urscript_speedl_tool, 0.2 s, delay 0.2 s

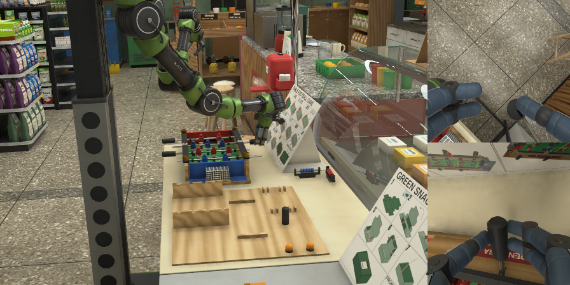R 163 685 2137, -25 94 23, 7 26 -96, 16, tips 0 -17 145, 12 16 146, -12 16 146. L -128 391 2621, -24 94 24, 71 0 71, 36, tips 0 27 129, 12 -26 130, -12 -26 131. Base. Camera 1559, -1 31 95, 100 4 0

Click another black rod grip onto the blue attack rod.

speedl(in_tool([-0.023, 0.002, 0.008, 0.00, 0.00, 0.00]), a=5) # right
rq_move(251) # right
set_thumb([0.000, 0.000, 0.000]) # right
set_index([0.000, 0.000, 0.000]) # right
set_middle([0.000, 0.000, 0.000]) # right
speedl(in_tool([0.000, 0.000, 0.000, 0.00, 0.00, 0.00]), a=5) # left
rq_move(183) # left
set_thumb([0.000, 0.000, 0.000]) # left
set_index([0.000, 0.000, 0.000]) # left
set_middle([0.000, 0.000, 0.000]) # left
set_base([0.000, 0.000, 0.00])
